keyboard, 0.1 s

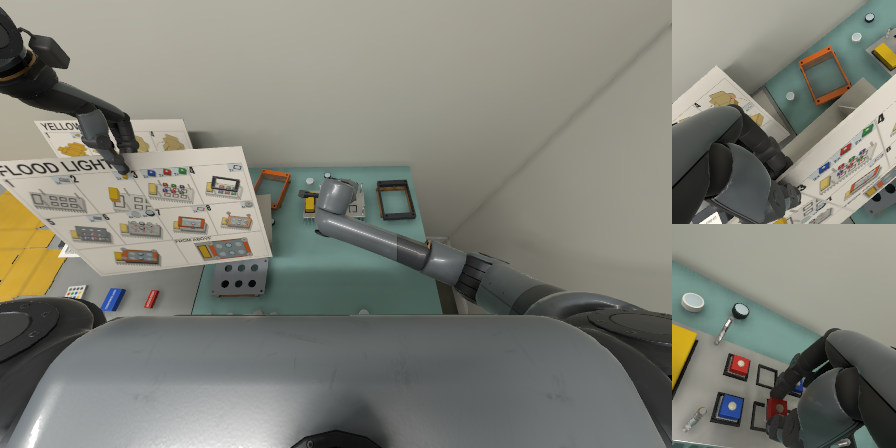R 18 619 407, 0 100 0, 33 0 94, 4, tips 16 33 123, 25 62 125, 6 45 64, -13 42 56. L -384 310 288, 2 86 -50, 4 -50 -86, 0, tips 17 -37 123, 24 -52 125, 6 -50 125, -14 -42 56. Base. Head 0 62. Camera 688, 0 88 47, 100 0 0

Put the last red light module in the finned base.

R> a1 f5 x4
